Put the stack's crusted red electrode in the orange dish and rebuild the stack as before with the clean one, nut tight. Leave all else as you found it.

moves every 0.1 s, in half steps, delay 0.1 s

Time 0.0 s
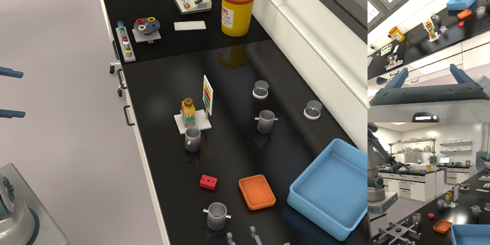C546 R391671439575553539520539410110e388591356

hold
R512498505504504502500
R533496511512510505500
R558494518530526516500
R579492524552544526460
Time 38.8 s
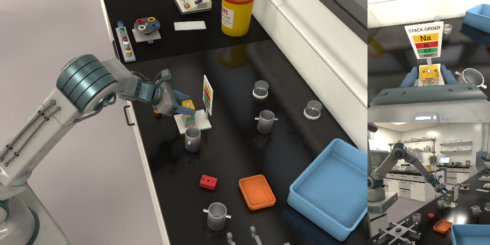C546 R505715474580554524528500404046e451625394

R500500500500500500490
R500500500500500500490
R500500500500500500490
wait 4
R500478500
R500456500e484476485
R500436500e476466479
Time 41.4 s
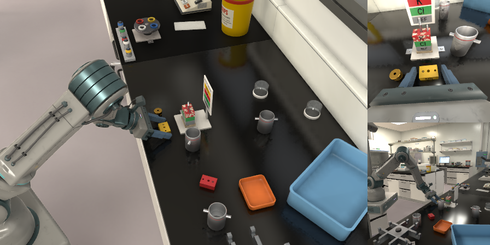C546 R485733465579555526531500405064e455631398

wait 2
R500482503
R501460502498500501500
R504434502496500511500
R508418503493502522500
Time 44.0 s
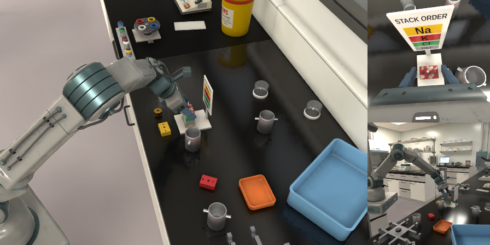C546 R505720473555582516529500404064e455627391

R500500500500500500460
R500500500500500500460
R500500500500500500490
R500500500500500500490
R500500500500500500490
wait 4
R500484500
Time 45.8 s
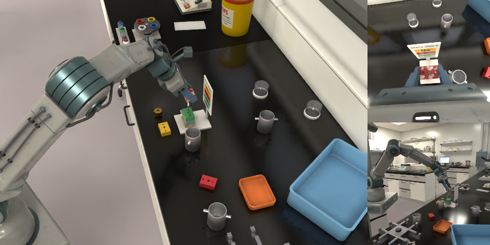C546 R507700471555582516528500404045e449619385

R561466415e496484432
R564486409e503494431
R567494407502502499500e504498435
R567500407
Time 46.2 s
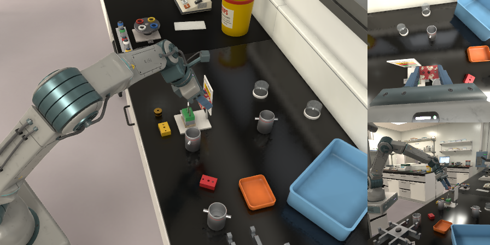C546 R518694454555582516528500404045e448616372

R566506405
R566514405
R565518408
R564524409e519524446
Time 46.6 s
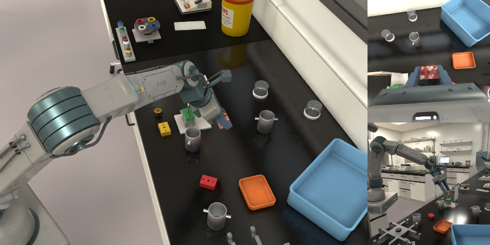C546 R531696435555582516528500404045e449616361

R564530409502502499500e522530446
R562538410
R561544415
R558556420
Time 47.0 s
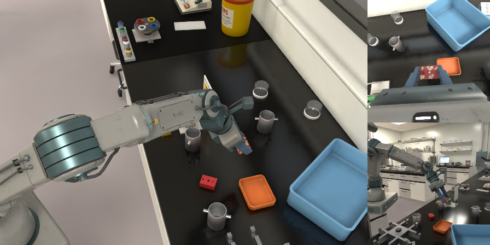C546 R543702417555582516527501404045e453622350

R553566424499502498500
R542580436
R533586453e531548481
R517576474
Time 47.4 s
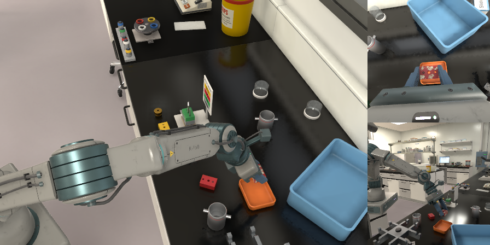C546 R553716403555582515527500404045e458630344

R508556491
R500526500
hold
R499500498
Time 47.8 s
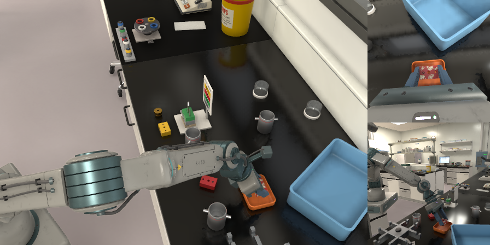C546 R555726400556582515527500404045e462636343

hold
hold
R498510501
R495520504501500502500
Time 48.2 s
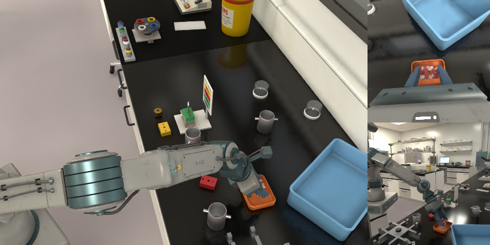C546 R555726400556582515527500404045e462636343

R495530504
R497530503
R498524501
R500514500
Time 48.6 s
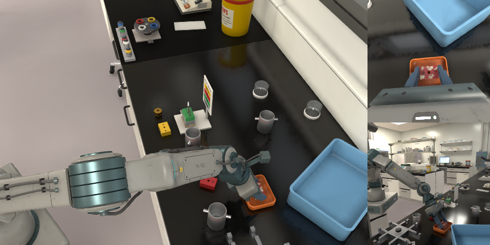C546 R554732401555582516527501404045e463637344

hold
R502502499500500500510
R500502500500500500507
hold
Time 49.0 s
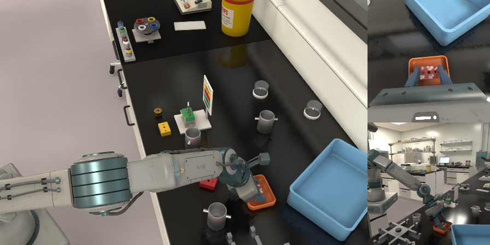C546 R554733401555582516527501404055e464638344

hold
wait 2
R500476500
R497454500498506501500
R486442499498534507500e480462526
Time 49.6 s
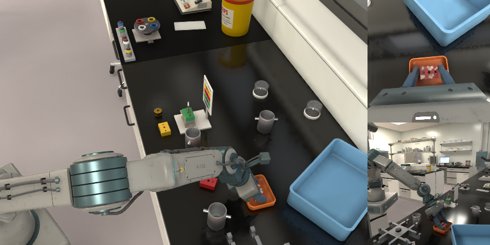C546 R554730401555582516527501404052e464638344

R469450501498566515500e484458557
R453464504500590521500e488464577
R443476505501600523516e495478579
R437488507504602523500
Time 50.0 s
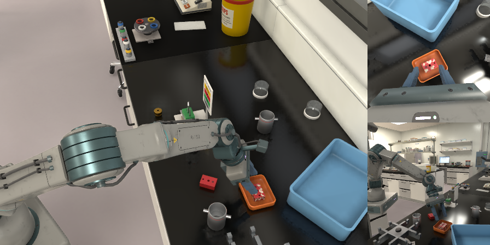C546 R547721401549587491481501402052e460630353

R433492511507604523500
R430498514512604519500
R428502515515604517500e508508533
R431508515516602515500
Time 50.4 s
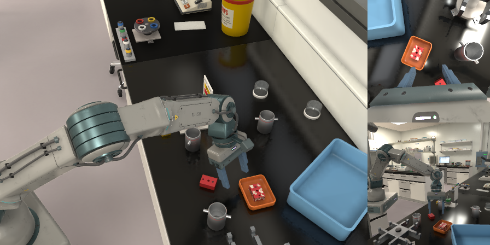C546 R534720403523593472421501438068e461629366

R434512518519602513500
R439520522519602507500
R445526519517598504500
R462534515513574502500
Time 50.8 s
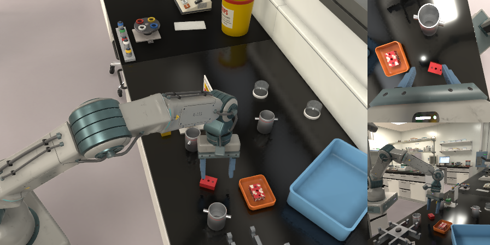C546 R522722407500597477400501504068e461630368

R481538509508544501500e506510492
R493526504504520499500
hold
R500500500
